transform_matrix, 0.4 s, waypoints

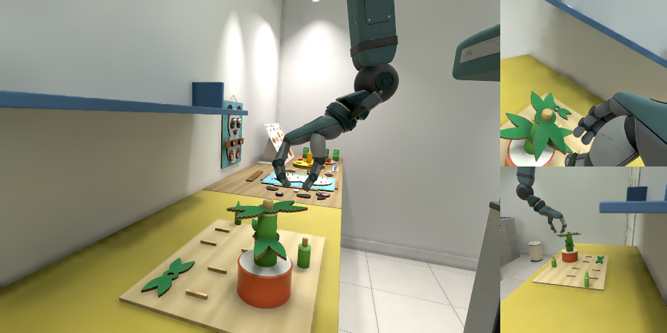R 474 21 201, 13 23 -97, 95 -32 5, 22, tips 15 28 124, 23 65 125, 6 66 125. Camera 563 521 324, 0 -98 -19, -100 -1 4
matrix: 0.294 0.947 0.130 0.474 0.921 -0.317 0.227 0.021 0.256 0.053 -0.965 0.201; gripper: 0.022; thumb: 0.015 0.028 0.124; index: 0.023 0.065 0.125; middle: 0.006 0.066 0.125

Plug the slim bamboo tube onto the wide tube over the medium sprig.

matrix: 0.202 0.978 0.044 0.451 0.973 -0.205 0.104 -0.002 0.111 0.022 -0.994 0.195; gripper: 0.023; thumb: 0.015 0.027 0.125; middle: 0.007 0.067 0.125
